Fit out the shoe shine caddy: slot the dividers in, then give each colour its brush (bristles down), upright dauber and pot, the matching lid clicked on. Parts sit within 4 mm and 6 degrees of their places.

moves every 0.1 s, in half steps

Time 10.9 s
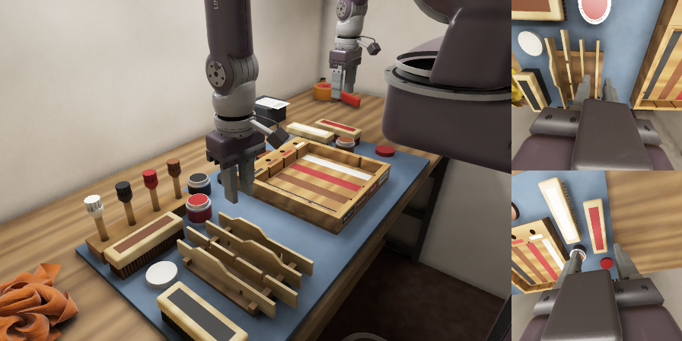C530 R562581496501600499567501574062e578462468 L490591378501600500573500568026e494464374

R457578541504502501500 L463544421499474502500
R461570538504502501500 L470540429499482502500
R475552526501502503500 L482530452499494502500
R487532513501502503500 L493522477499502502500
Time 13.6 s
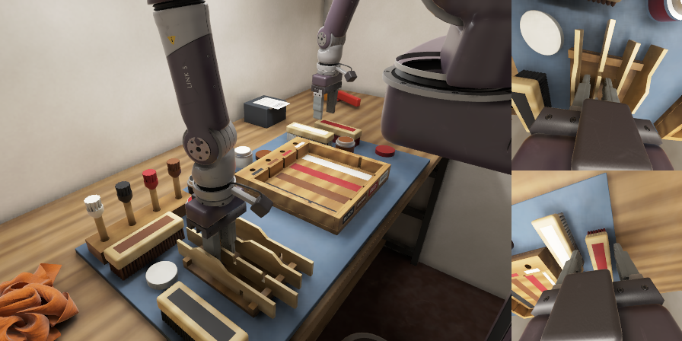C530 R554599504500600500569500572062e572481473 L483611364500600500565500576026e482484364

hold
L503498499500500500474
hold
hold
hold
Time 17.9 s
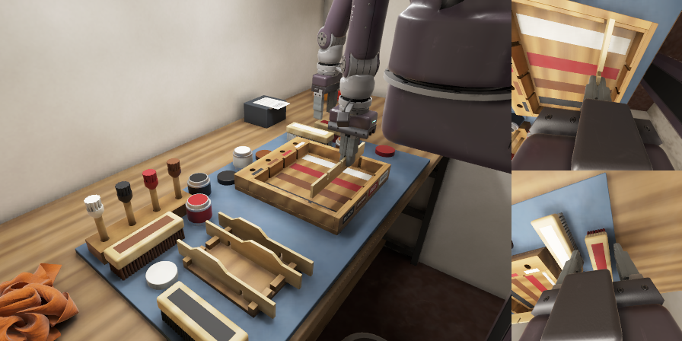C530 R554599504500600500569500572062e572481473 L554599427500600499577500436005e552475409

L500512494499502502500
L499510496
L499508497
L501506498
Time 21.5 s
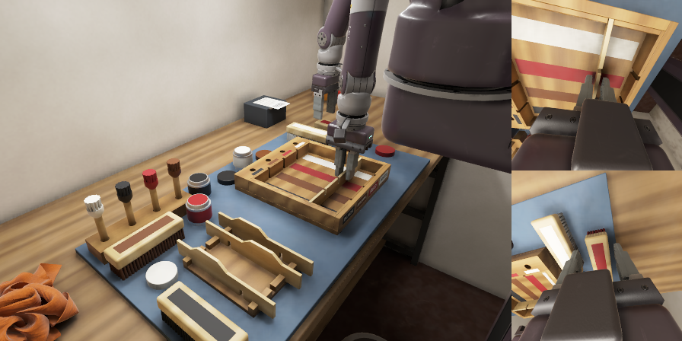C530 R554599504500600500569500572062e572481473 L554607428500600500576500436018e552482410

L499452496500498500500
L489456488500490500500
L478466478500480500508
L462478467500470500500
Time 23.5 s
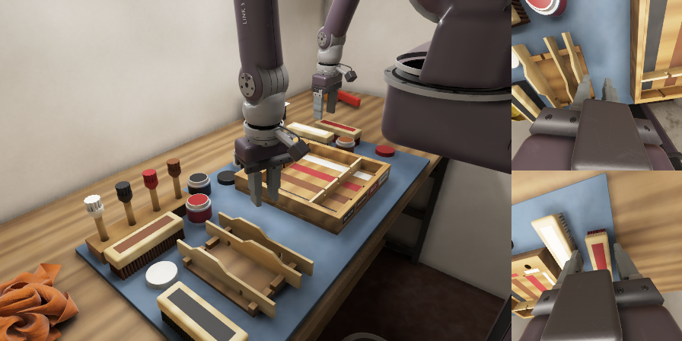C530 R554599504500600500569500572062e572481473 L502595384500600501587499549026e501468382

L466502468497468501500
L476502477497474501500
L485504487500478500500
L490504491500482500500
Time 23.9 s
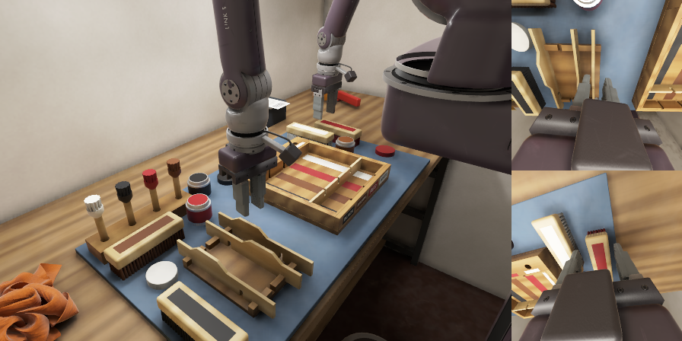C530 R554599504500600500569500572062e572481473 L496596379501600500575500566026e497469377

L494502492499486502500
L497504495499488502500
L499504497500488500500
L499504497500490500500
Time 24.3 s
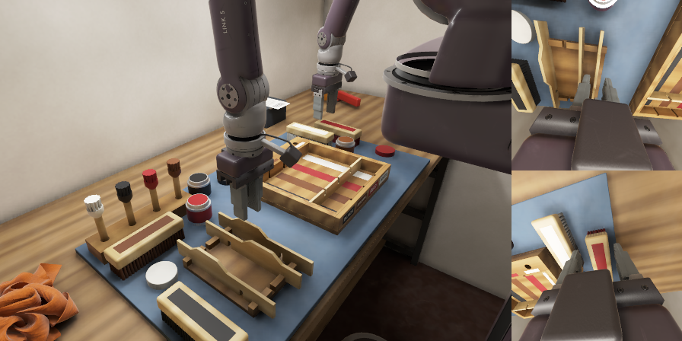C530 R554599504500600500569500572062e572481473 L495597378500600500568500573026e496470377

L501502498500492500500
hold
L501500498502498501500
Le482500515
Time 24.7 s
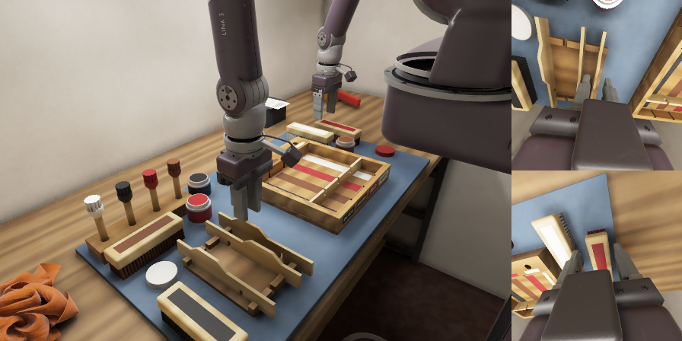C530 R554599504500600500569500572062e572481473 L495598378500600500565500576026e495471376

L500498500500500500500
hold
hold
hold
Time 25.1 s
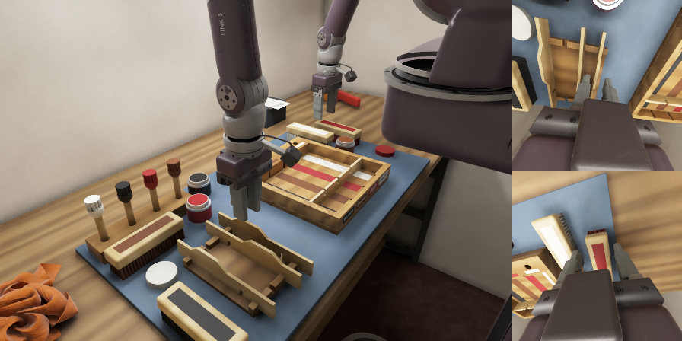C530 R554599504500600500569500572062e572481473 L495598378500600500565500576026e495470377

L504508495
L504518495
L501532496
L501544498
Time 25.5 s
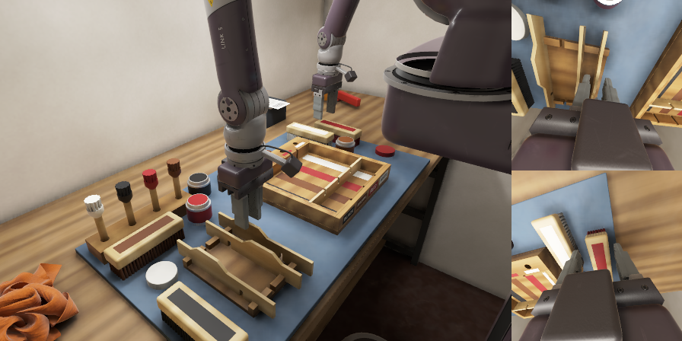C530 R554599504500600500569500572062e572481473 L495603378500600500565500576026e494475378

L501538498
L501522498
L503510497
hold
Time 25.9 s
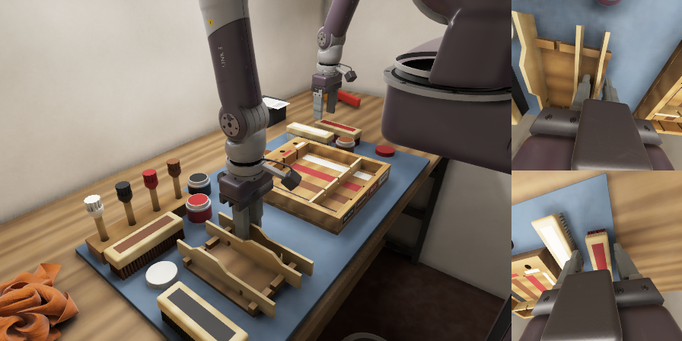C530 R554599504500600500569500572062e572481473 L495608378500600500565500576026e493481379

L501498498
L500498500500500500474
hold
hold
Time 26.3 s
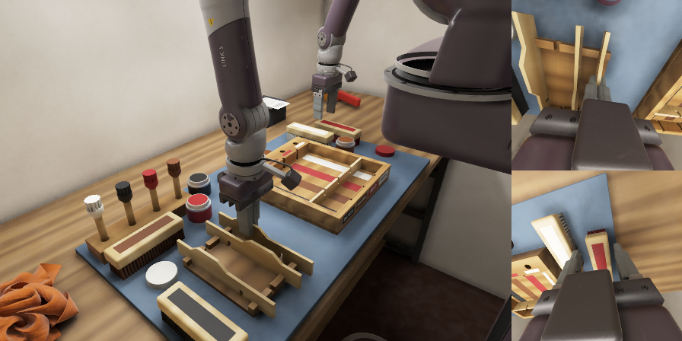C530 R554599504500600500569500572062e572481473 L495608378500600500565500576005e493481379

hold
L501496498
L501484498
L501468498
L503448499500496500500
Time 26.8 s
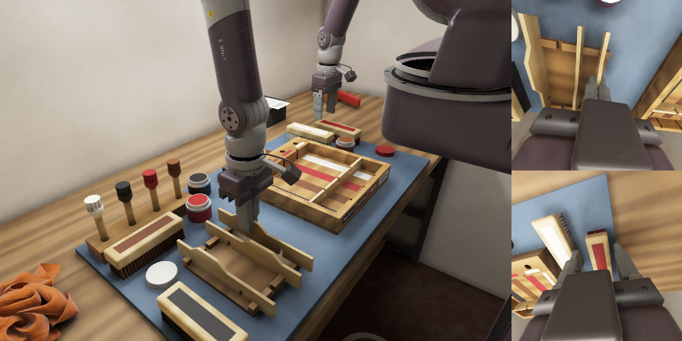C530 R554599504500600500569500572062e572481473 L495605378500600500565500576005e493477378

L505434504500492500500
L522436530500494500500
L542446558
L554460574500514500500
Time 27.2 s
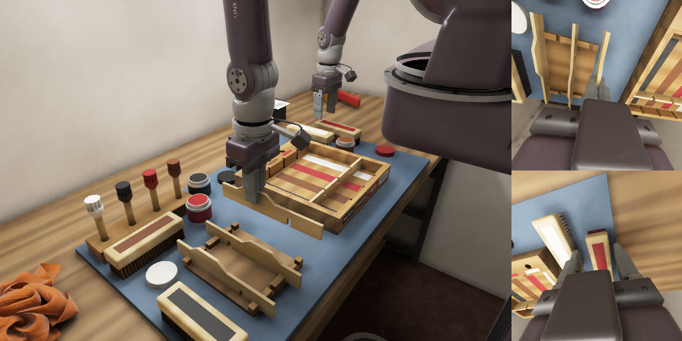C530 R554599504500600500569500572062e572481473 L500591384499600500562501579005e502464382

L558474580501528498500
L560486582501534498500
L559492584501536498500
L558494586500526500500
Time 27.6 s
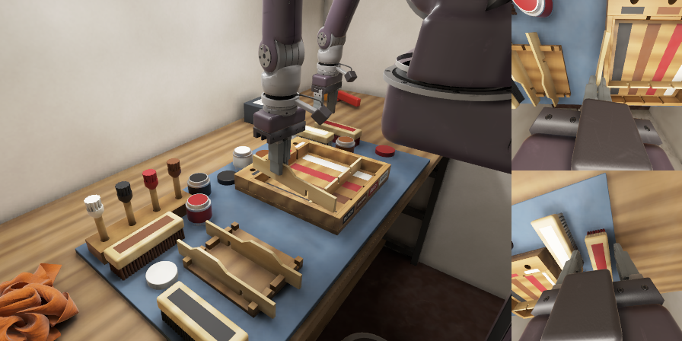C530 R554599505500600500569500572062e572481473 L513588403500600500579500562005e517461393

L562496589
L564496588502498501500
L564496588503490499500
L564496588501486498500
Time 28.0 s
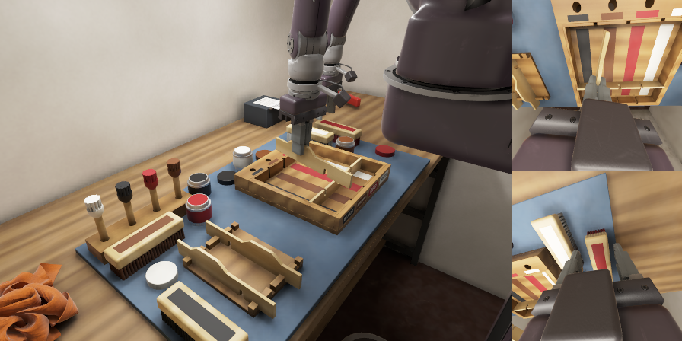C530 R554599505500600500569500572062e572481473 L526587422499600499579501561005e532463401

L564498588501484498500
L564500588503484499500
L560506582503484499500
L543530556503484499500
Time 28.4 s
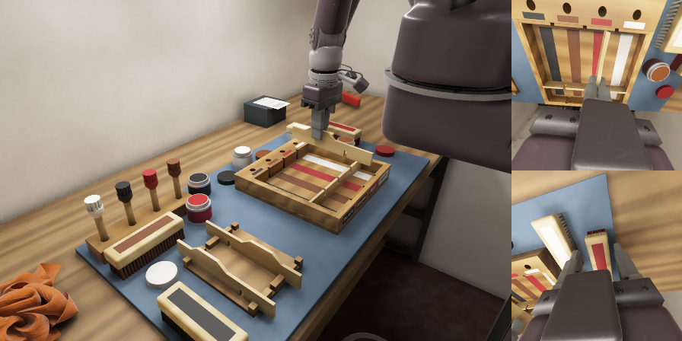C530 R554599505500600500569500572062e572481473 L540588441499600499571501570005e543469407

L524550529503486499500
L511544512503488499500
L504524501503490499500
L501510498
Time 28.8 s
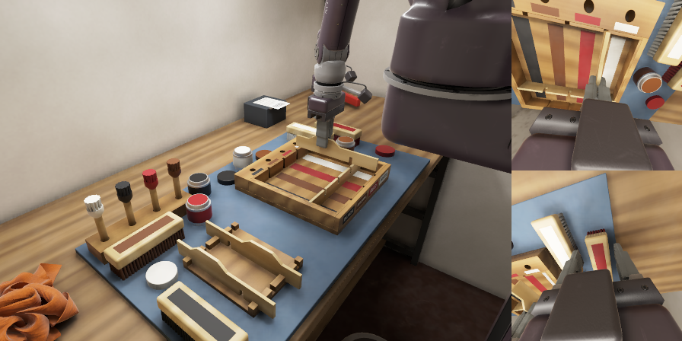C530 R554599505500600500569500572062e572481473 L543596446500600500564500577005e544478410

hold
hold
hold
hold
L504506499498500499500
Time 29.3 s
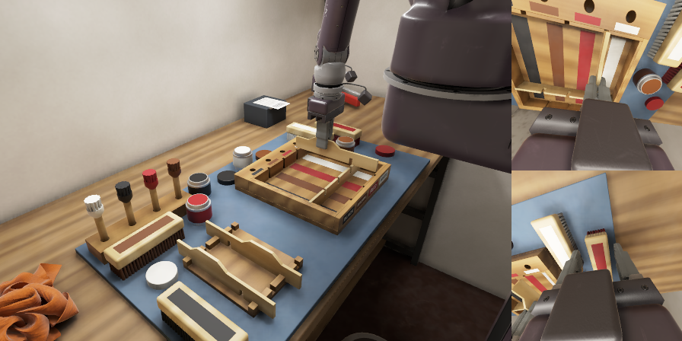C530 R554599505500600500569500572062e572481473 L543597446500600500564500577005e544479411

L508514502
L506512502499500497500
L501506498
L497502495
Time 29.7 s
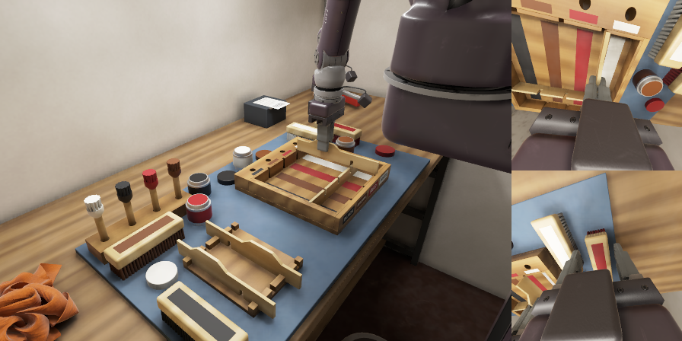C530 R554599505500600500569500572062e572481473 L544599447501600499564500577005e545482411

L497502491
L495502490
L495502490498500499500
L494504494
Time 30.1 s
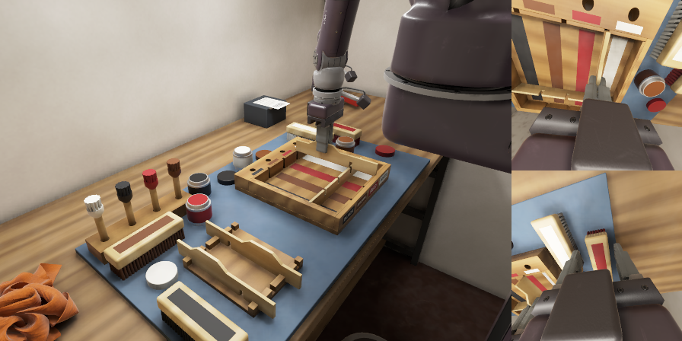C530 R554599505500600500569500572062e572481473 L543600446501600499564500577005e544482411

L492502498501500503500
L496500501
L499500502
L501500504
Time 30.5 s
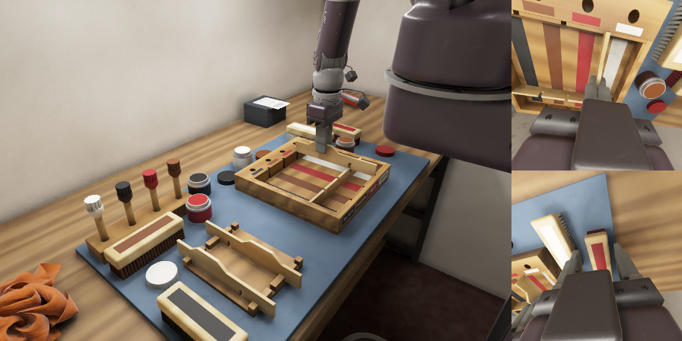C530 R554599504500600500569500572062e572481473 L543600446500600499564500577005e544482411

L500500506
L499500504
L496500501504500501500
L499502497
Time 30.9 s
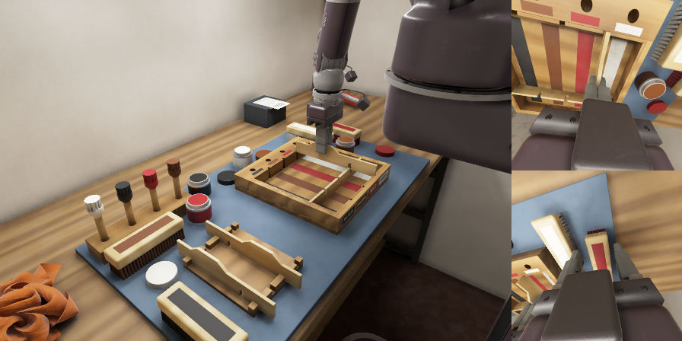C530 R554599504500600500569500572062e572481473 L543601446500600499564500577005e544483412

L499500496
hold
L501498498
hold
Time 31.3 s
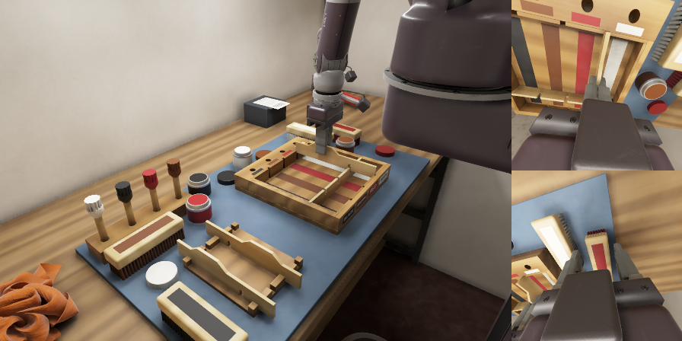C530 R554599505500600500569500572062e572481473 L543601446500600500564500577005e544483411

L501498498500500500500
hold
hold
L501506496
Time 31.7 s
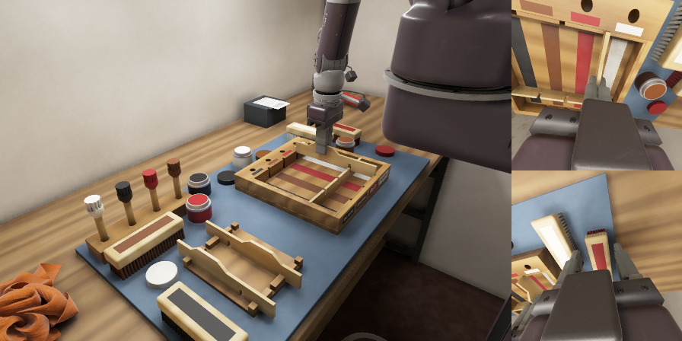C530 R554599505500600500569500572062e572481473 L543601446500600500564500577005e544483412

L501514496
L501518498
L501520498
L499518497
